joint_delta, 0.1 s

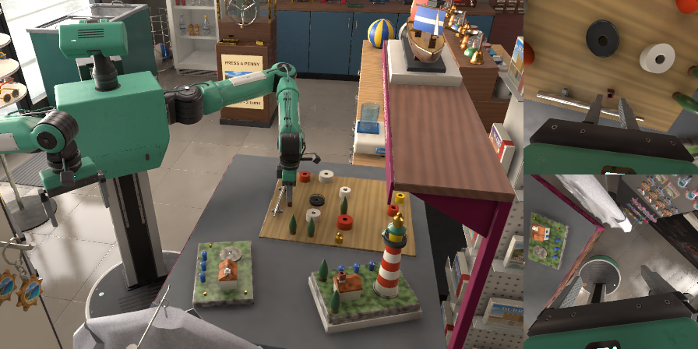R joints 118 35 -97 97 -66 96 -130, 564 -149 342, 0 1 -100, 19 -98 -1, 110. L joints 76 100 -92 125 83 -75 86, 354 513 56, 1 0 -100, 87 -50 1, 31. Torso joints 608. Base. Camera 1501 -85 954, -78 33 -53, 41 91 -2

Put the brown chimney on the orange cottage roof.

L483490484489485528498500 B500500500
